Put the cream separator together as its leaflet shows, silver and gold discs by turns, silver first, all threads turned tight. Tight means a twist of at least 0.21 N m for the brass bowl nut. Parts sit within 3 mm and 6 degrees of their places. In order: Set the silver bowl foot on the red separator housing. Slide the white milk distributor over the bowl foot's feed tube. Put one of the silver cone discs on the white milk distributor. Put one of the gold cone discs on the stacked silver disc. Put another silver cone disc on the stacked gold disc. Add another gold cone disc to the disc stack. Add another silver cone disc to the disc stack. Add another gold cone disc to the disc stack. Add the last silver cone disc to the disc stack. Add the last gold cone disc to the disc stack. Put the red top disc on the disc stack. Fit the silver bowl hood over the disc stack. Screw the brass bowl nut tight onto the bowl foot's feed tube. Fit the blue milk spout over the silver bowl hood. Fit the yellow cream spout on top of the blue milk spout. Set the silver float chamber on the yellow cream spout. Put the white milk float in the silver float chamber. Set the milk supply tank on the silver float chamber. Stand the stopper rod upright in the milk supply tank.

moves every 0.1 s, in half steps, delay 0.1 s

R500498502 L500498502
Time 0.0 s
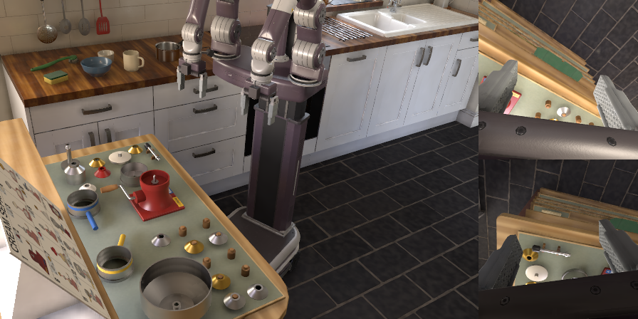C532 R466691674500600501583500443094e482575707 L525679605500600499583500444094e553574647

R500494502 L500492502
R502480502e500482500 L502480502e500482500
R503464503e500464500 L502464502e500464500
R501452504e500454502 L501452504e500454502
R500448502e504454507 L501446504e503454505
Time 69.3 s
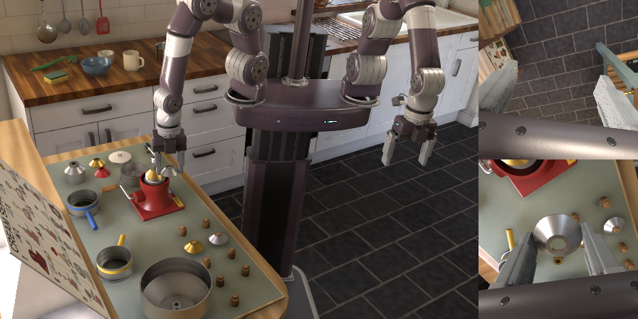C532 R461699548501600499598499521055e478575564 L620662520500600499599500513094e612559571

B464484501
B456481501
B454479501
B458481500
B469486500
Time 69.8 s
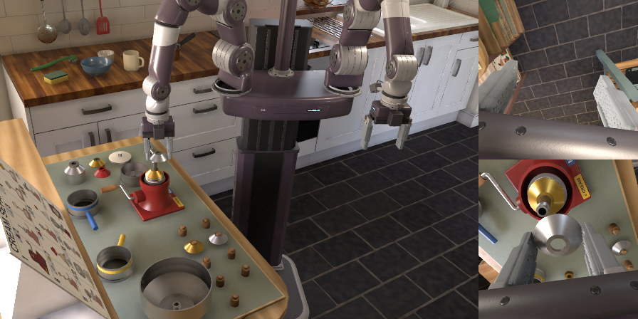C532 R448698569501600499598499521055e468575581 L607661541500600499599500513094e602558590

R508500488502500502500 B485494500
hold
hold
hold
hold
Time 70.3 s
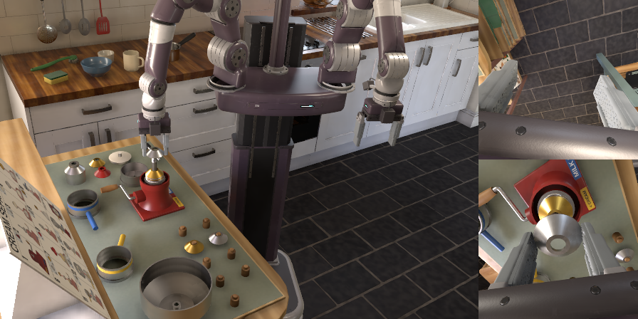C532 R447699572500600500598500522055e463575588 L606663544500600500599500513094e598559596

hold
hold
hold
hold
hold
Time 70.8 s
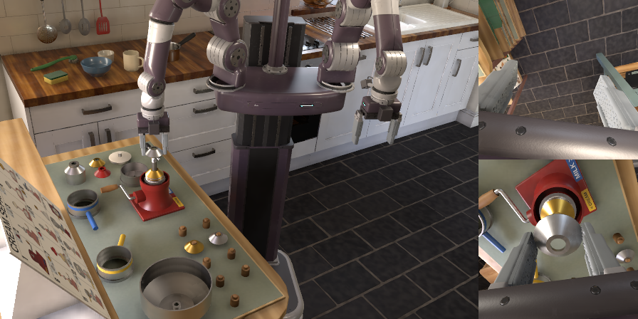C532 R445699573501600500598499521055e463575588 L604662546500600499599500513094e597559596

hold
hold
hold
hold
hold
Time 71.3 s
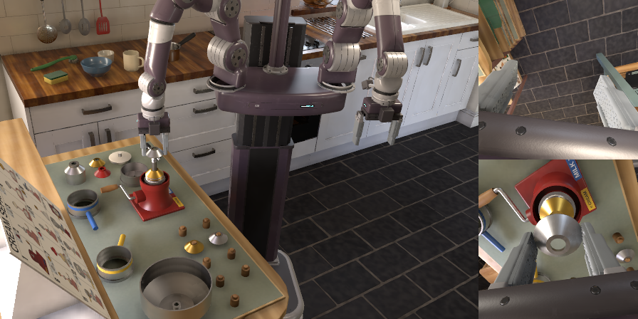C532 R446699573501600500598500521055e463575588 L605662545500600499599500513094e597559596

R502502502
R500522500
R498542498
R498548498
R500544502
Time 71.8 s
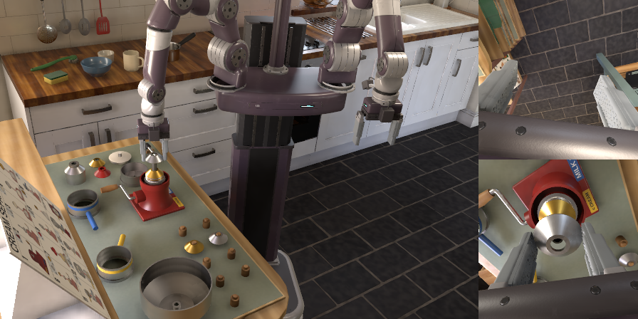C532 R445705572501600500598499522055e460579586 L605662545500600499599500513094e597559596

R500550502
R500556502
R502538502
R502514502500500502511
hold
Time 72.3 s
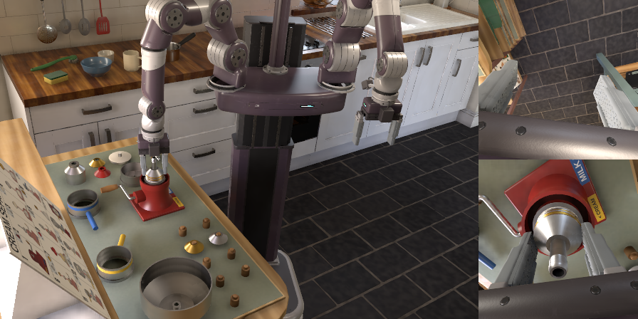C532 R445717572501600500598499521055e455591581 L605662545500600499599500513094e597559596

hold
hold
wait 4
R501498504
hold
hold
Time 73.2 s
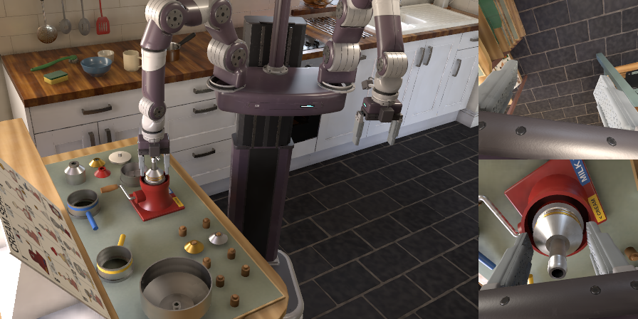C532 R445717572500600500598500522066e455591581 L605662545500600499599500513094e597559596

hold
R502484502
R502466502
R500434502
R504406501500500500506
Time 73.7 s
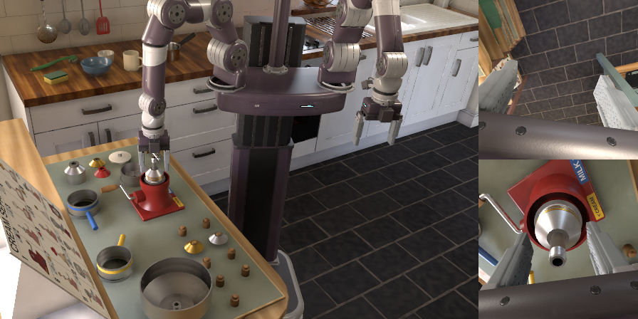C532 R445712572500600500598500521066e456588582 L605662545500600499599500513094e597559596

R515394486500504500500
R531404465500508500500
R550458438500512498500
R564516417500516498500
R566556410500518498500
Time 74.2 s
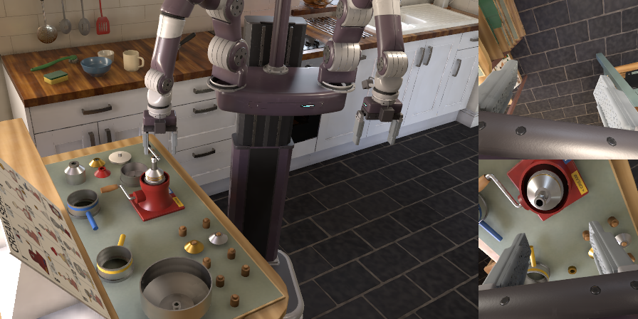C532 R453693563500600500599500514072e470571586 L605662546500600499599500513094e597559596

R563572413500518498500
R562578417498520498500
R563580421496520499500
R563580423498518498500
R561580425498516498500
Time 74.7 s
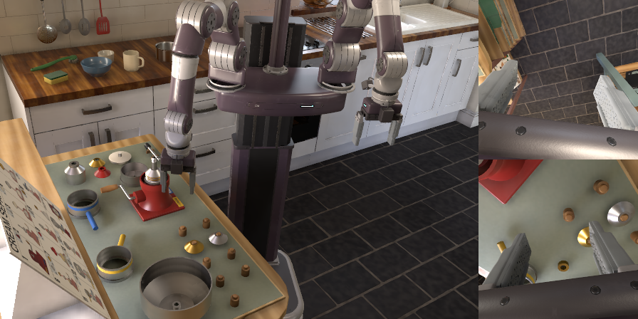C532 R469713540500600501600500497072e477588564 L605662545500600499599500513094e597559596

R556572430498514498500
R548560438496510499500
R538544451496506499500
R528526467498504498500
R515512484
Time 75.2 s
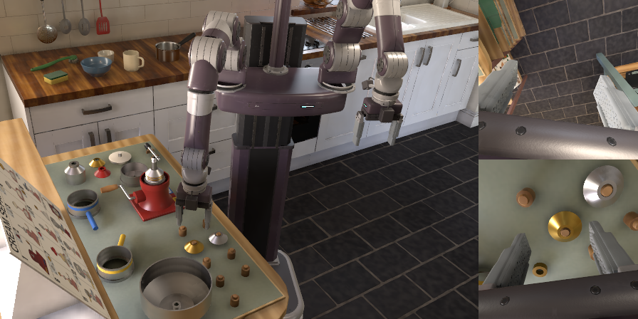C532 R481729524500600501599500487072e485607551 L605662545500600499599500513094e597558597

R505504497
R502500500498500500500
hold
R500498502
R500502502
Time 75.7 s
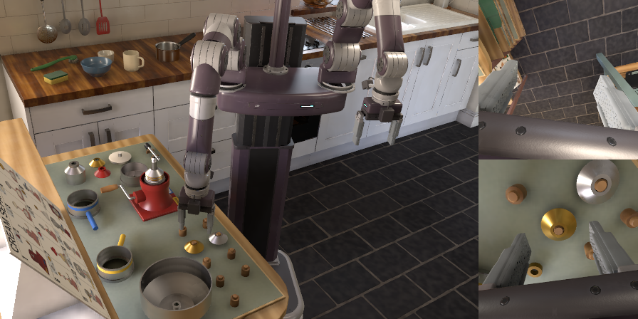C532 R482731522500600500599500487072e487609550 L605662545500600499599500513094e597558597

R499522494
R497542488
R495552489
R496550491
R499542496
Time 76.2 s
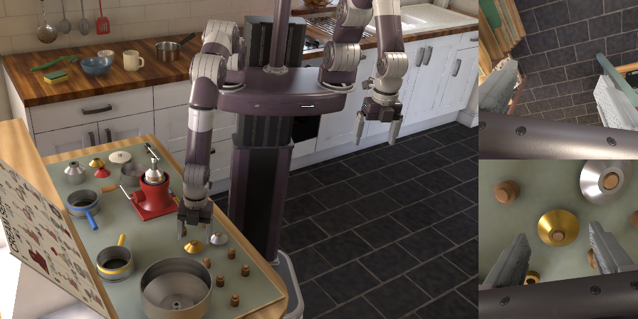C532 R482740520500600500599500487072e486617548 L605662545500600499599500513094e597558597

R500534500
R500518502
hold
hold
R500498502500500500476
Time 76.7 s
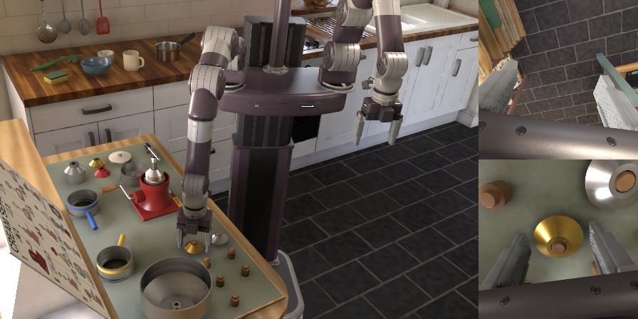C532 R482746519500600500599500487072e486624547 L605662545500600499599500513094e597558597

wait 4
R500498502500500500490
hold
hold
R500484502
R499466504
R493436514
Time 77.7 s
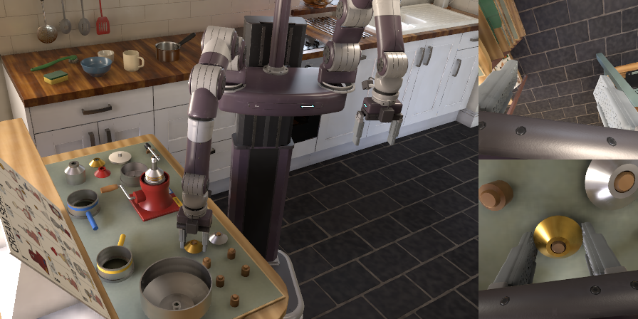C532 R482745519500600500599500487056e486623547 L605662545500600499599500513094e597558597

R485408526
R471394545
R459394564
R449398577
R444408582
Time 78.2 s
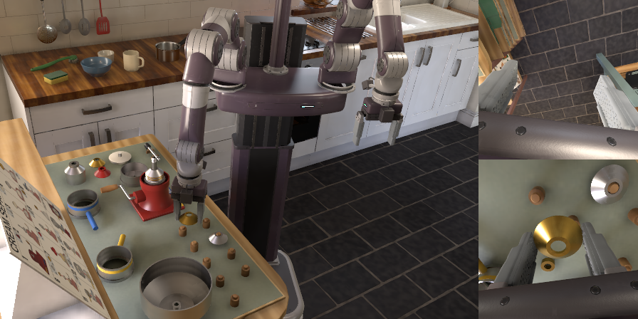C532 R476722528500600499599500487056e482600555 L605662545500600499599500513094e597558597

R440416589
R437428596
R432442603
R431458605
R432476603
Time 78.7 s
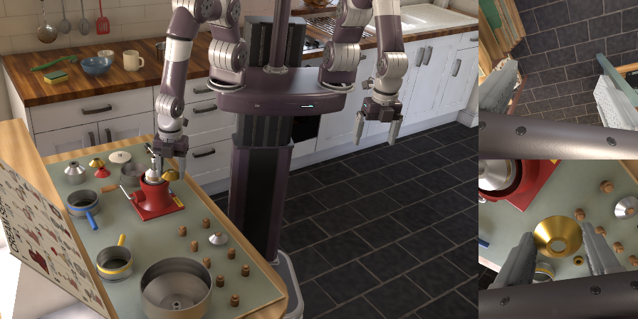C532 R460701551501600499599499487056e472579575 L605662545500600499599500513094e597559596

R440494591
R454504569
R468508550
R483504526
hold
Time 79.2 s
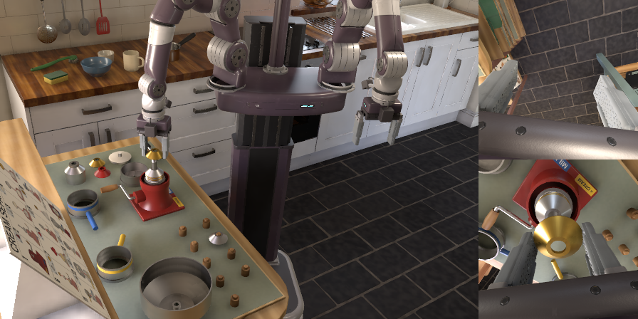C532 R446700572501600499599499487056e463576588 L605662545500600499599500513094e597559596

R501498504
hold
R500502502
R500520502
R501538504
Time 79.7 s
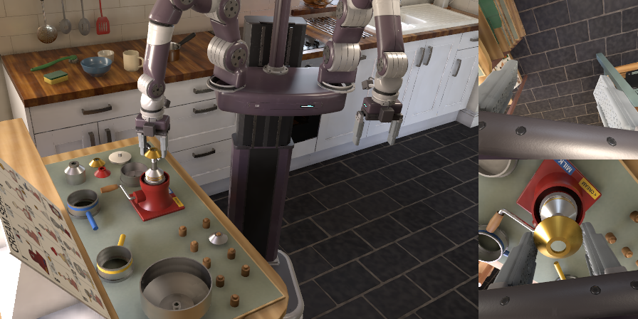C532 R445700573500600500599500487056e462577588 L605662545500600499599500513094e597559596

R500544502498500502500
R500542502
R502546502
R502550502500500500500
R500534502
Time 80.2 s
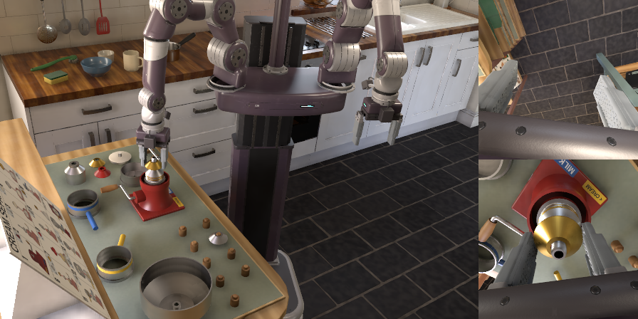C532 R445712573500600500599500487056e457586583 L605662545500600499599500513094e597559596

R500512502500500500510
hold
hold
hold
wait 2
R501484504
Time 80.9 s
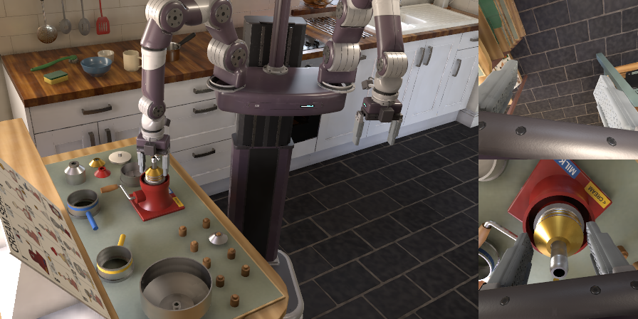C532 R445717573500600500599500487066e455590582 L605662545500600499599500513094e597559596

R501466504
R503434503
R508406500500500500506
R531402481
R561418460
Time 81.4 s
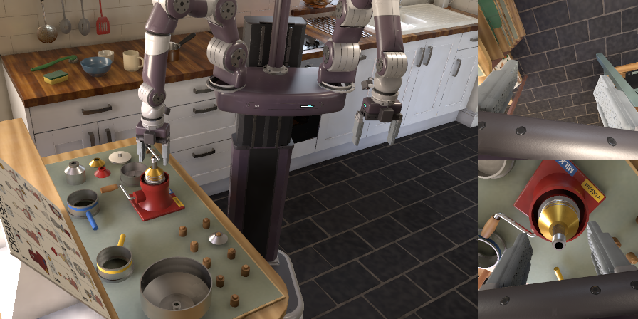C532 R445704573500600500599500487072e461579586 L605662545500600499599500513094e597559596

R585458440
R599498429
R603530426
R599550429
R595564436
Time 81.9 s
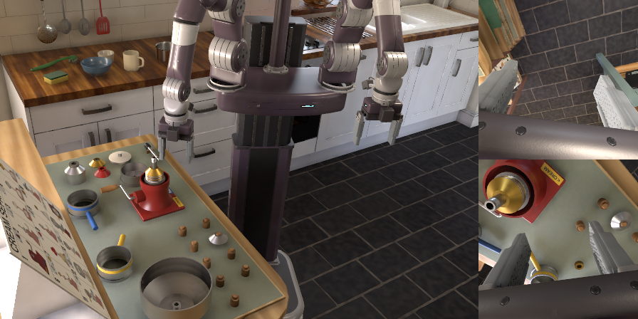C532 R466696557499600501599501487072e478573579 L605662545500600499599500513094e597559596

R591574439
R588582442
R580586446
R572582454
R561576460
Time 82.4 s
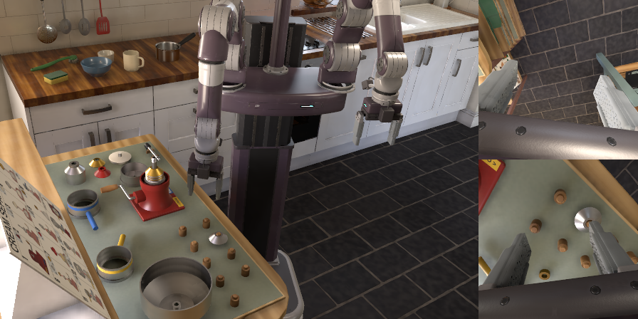C532 R489716541499600501599501487072e492592560 L605662545500600499599500513094e597558596

R547562469
R533544481
R519524492
R506508499498500498500
R500500502
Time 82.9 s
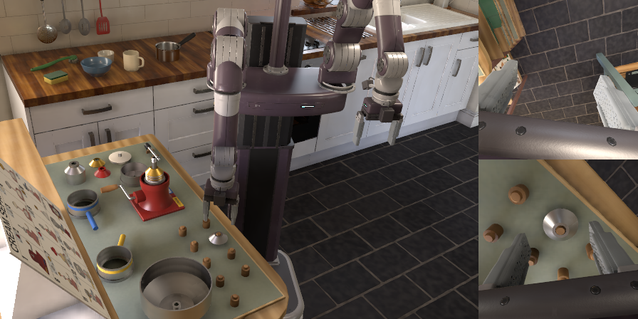C532 R500731533499600501599501487072e500606552 L605662545500600499599500513094e597558597

hold
hold
hold
hold
R498500500
hold
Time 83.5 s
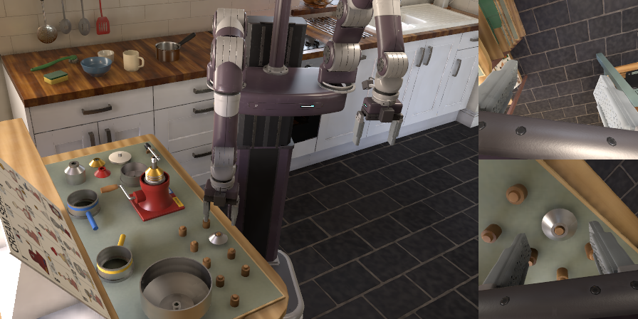C532 R500731533500600500599500487072e499606552 L605662545500600499599500513094e597558597

hold
R500498502
hold
R500510498
R498532492
R499548488
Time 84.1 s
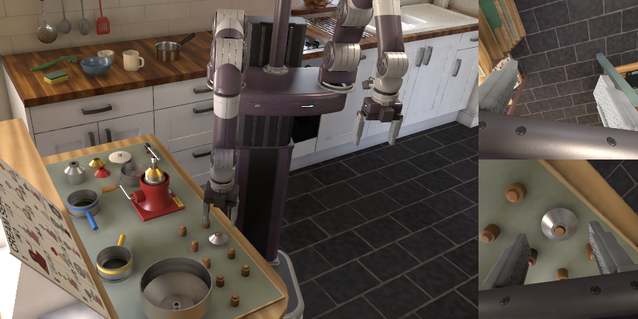C532 R499733533500600500599500487072e499607552 L605662545500600499599500513094e597558597

R500552490
R499546494
R500538498
R500524500
R500510502
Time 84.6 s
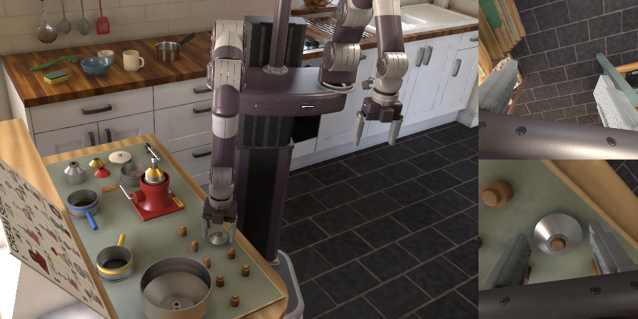C532 R499745530500600501599500487072e499620548 L605662545500600499599500513094e597558597

hold
hold
R500496502500500498476
hold
R498498502
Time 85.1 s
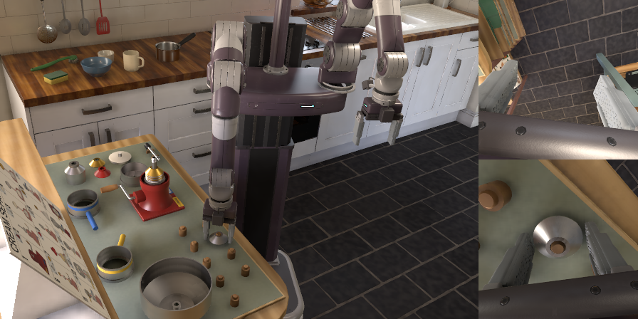C532 R499746530500600500599500487056e499621548 L605662545500600499599500513094e597558597

hold
hold
hold
R500486502
R498468502
R493440508
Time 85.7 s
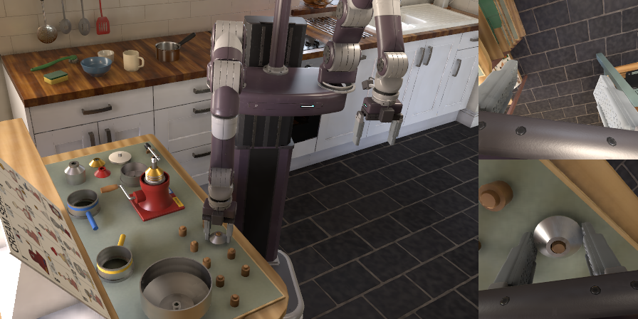C532 R499745530501600500599499487056e499620548 L605662545500600499599500513094e597558597

R483416516
R462406531
R442408545500500502500
R432416556
R427422559
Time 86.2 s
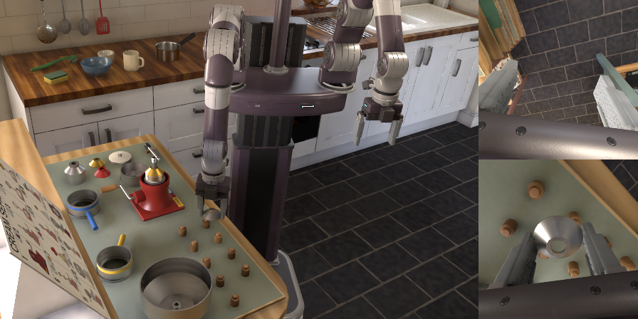C532 R492724536500600499599499487056e493600555 L605662545500600499599500513094e597558597

R424428564
R420434565
R416440567
R413446570
R412454574
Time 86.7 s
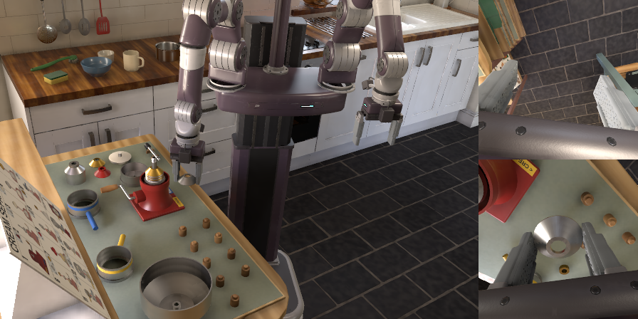C532 R471706552501600499599499487056e479581571 L605662545500600499599500513094e597559596

R409464573
R418480567
R431494558
R448504544
R464508530
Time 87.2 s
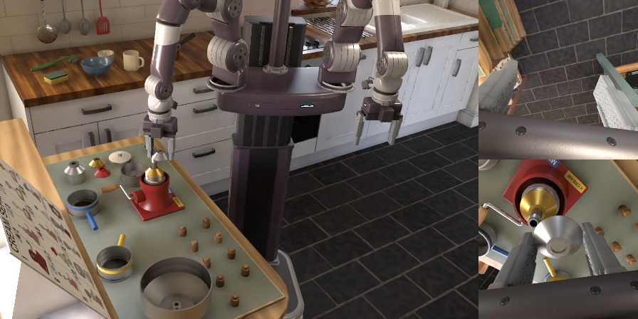C532 R450698569501600499599499487056e466575587 L605662545500600499599500513094e597559596

R481506518
R495502507
hold
hold
hold
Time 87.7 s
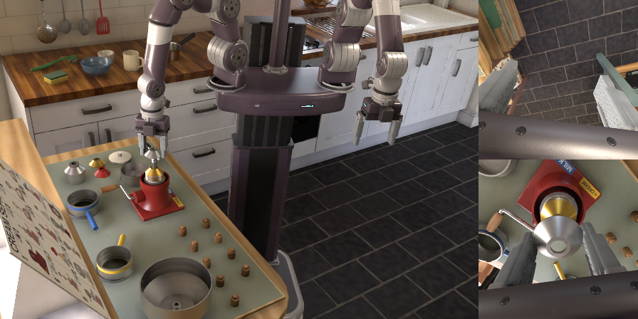C532 R445700573500600499599500487056e462577588 L605662545500600499599500513094e597559596

hold
R500518502
R500538502
R500542502
R500538502500500502500
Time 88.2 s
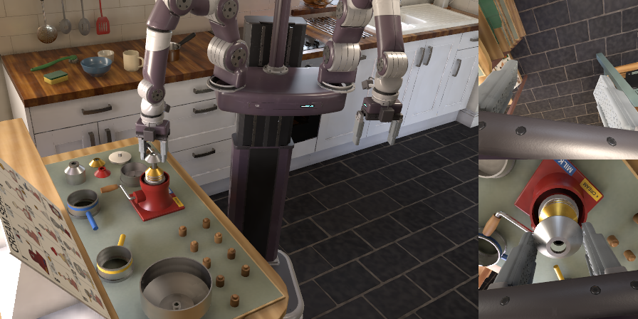C532 R445705573501600500599499487056e460580587 L605662545500600499599500513094e597559596

R502542502
R502546502
R501532504500500500500
R501512504500500500510
R500500502
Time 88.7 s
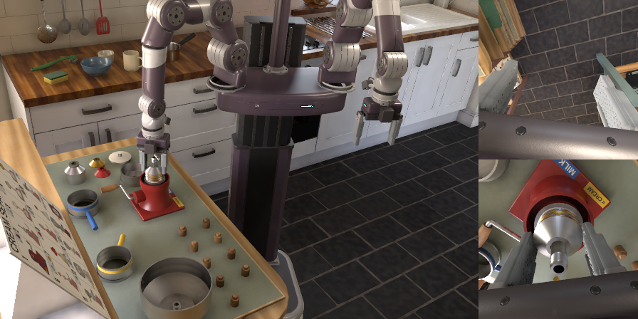C532 R445715573500600500599500487056e456589582 L605662545500600499599500513094e597559596

hold
hold
hold
hold
hold
hold
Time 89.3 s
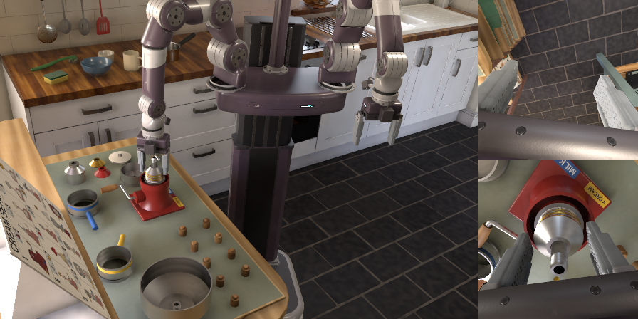C532 R445716573500600500599500487066e455590582 L605662545500600499599500513094e597559596

hold
hold
R502498502
hold
R503498503
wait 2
R500484502
R500466502
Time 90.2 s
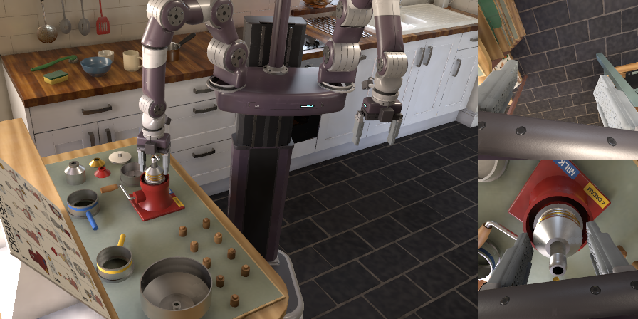C532 R445715573500600500599500487066e456590582 L605662545500600499599500513094e597559596

R500434502
R498412509500504500506
R474416530500518500500
R446438555500532498500
R424478574500546498500
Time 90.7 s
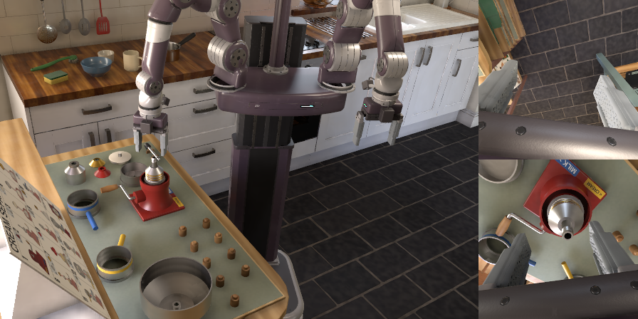C532 R441697577500600500598500478072e462576590 L605662545500600499599500513094e597559596

R414514582502556500500
R412536585502566500500
R414546582502570500500
R415552580502574502500
R419556579502576502500
